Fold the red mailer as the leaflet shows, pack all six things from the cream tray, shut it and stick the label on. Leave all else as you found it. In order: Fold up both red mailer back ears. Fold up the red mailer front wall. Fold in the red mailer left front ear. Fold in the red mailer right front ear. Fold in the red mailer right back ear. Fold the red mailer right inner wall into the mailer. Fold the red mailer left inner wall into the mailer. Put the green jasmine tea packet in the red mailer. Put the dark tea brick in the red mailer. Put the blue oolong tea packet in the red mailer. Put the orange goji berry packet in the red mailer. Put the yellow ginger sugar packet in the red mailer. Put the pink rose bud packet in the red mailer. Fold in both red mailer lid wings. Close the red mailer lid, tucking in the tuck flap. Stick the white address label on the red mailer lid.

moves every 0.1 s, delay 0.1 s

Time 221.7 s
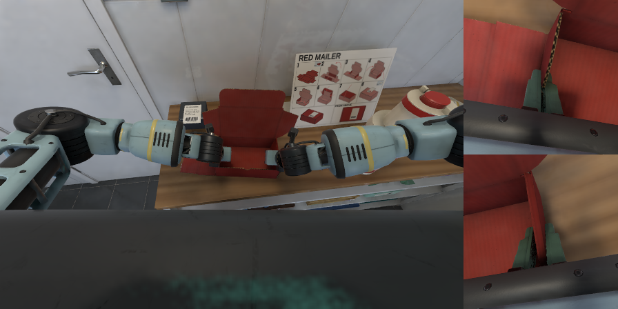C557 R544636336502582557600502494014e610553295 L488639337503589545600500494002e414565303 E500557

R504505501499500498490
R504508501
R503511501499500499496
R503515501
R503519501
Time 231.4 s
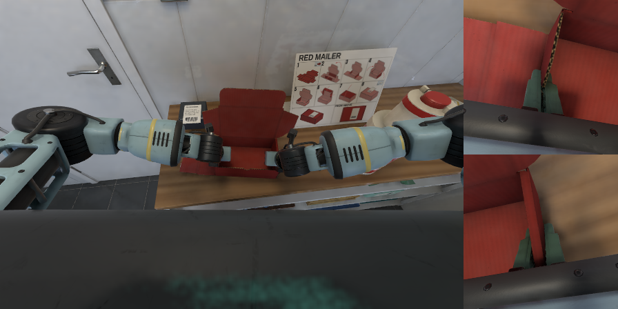C557 R545637336503583556600501494013e609554295 L488638336502589545600500494002e414564303 E500557

R502512500500500499503
hold
R502511501502500499492
hold
hold
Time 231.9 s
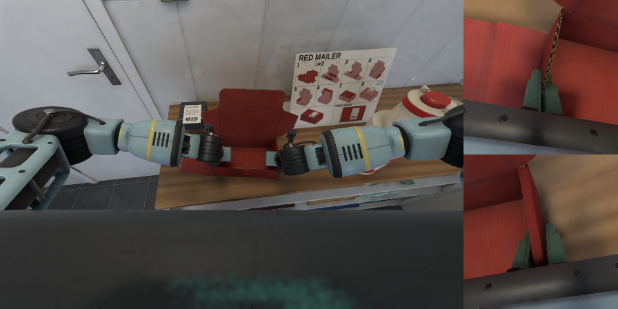C557 R545638335503584554600501494009e609554295 L488639336503589545600500494002e414564303 E500557

hold
R503510502502500499497
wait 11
R503507502
R502503502502500499503
R502499502
R501496502502500500508
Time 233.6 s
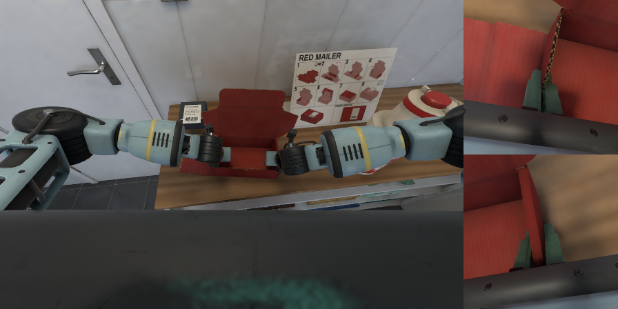C557 R545638335503584554600500494012e610554295 L488639336503589545600500494002e414564303 E500557

R499495501e498497501
R497496501501500500508e496496503
R496496500
R497497500 L500501500
R498497500
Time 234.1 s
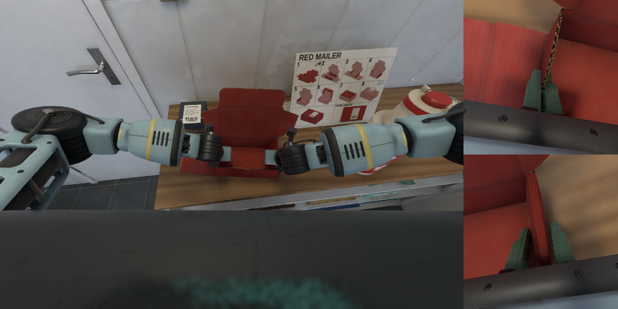C557 R544635335503583555600501495028e609552295 L488638336503590544600500494002e414564303 E500557

hold
hold
R500501500
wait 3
R500502499
hold
R500501499
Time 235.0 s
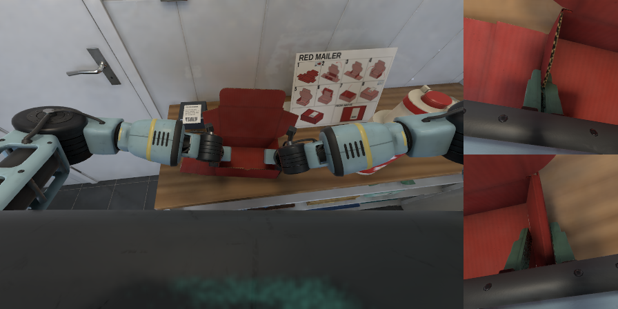C557 R543635335503583556600501494028e609552295 L488638336503590544600500494002e414564303 E500557

hold
hold
R501501500500500499495
R502501500500500499490 L500500500500500500515
R503501500 L500500500500500500506
R502501500500500501497 L500500500500500500505
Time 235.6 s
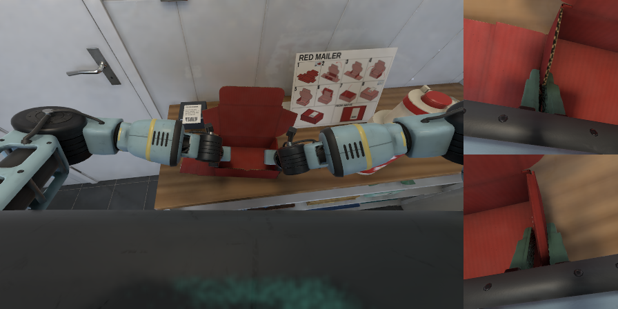C557 R544635335503583556600500494019e609552295 L488638336503590544600500494014e414564303 E500557

hold
L500501500
L500504500
L500507500
R500500500
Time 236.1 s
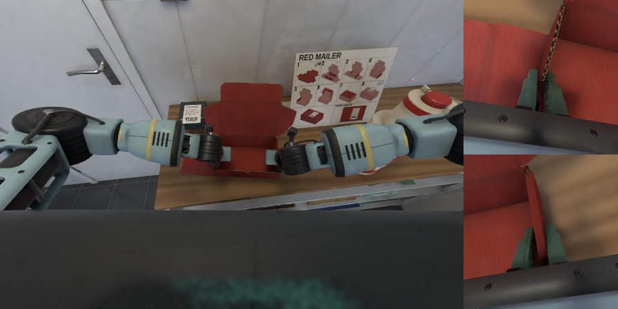C557 R544635335503583556600501494016e609552295 L488639336503590544600500494011e414564303 E500557

R500500500500500499503
hold
R500500500500500500500
hold
hold
R502504501500500500494
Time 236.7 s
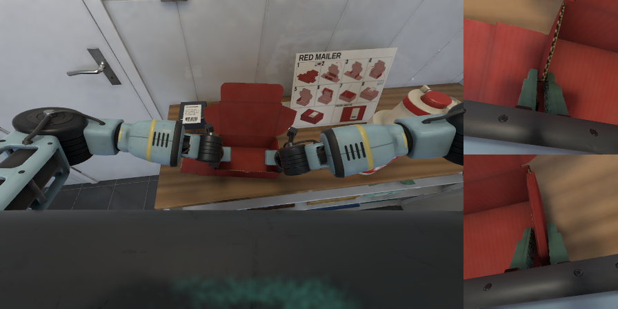C557 R544635335503583556600500494019e609553295 L488639336503589545600499494011e414565303 E500557

R504508501
R504509500
R502510500
R502511500
R502513500500500499495
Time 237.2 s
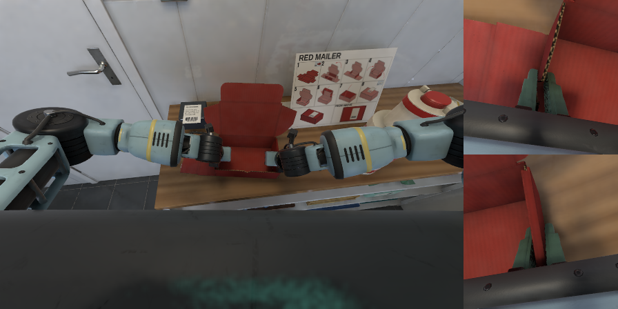C557 R545637335503583556600501494013e610554295 L488639336503589545600499494011e414565303 E500557

hold
R501512501501500500495
R501512501501499500495
hold
R501514501
R501515501501499500507
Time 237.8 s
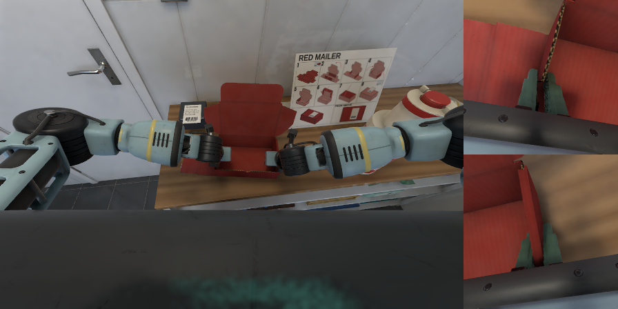C557 R545637336503583555600500493009e610554295 L488639337503589545600499494011e414565303 E500557

R501516501e496506501
R502517501
R502518501
R502519501
hold
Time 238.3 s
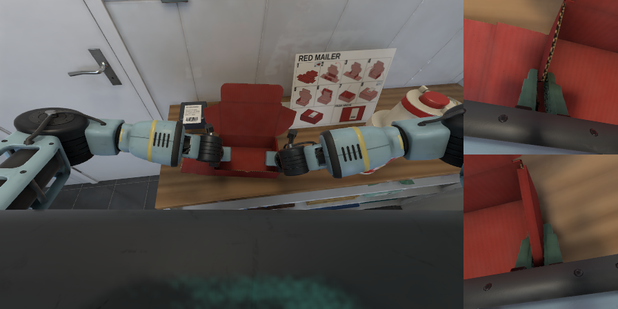C557 R545638336503583555600501493009e609554296 L488639337504589545600499494011e414565304 E500557

L500506499498500501500
hold
R502518501
hold
hold
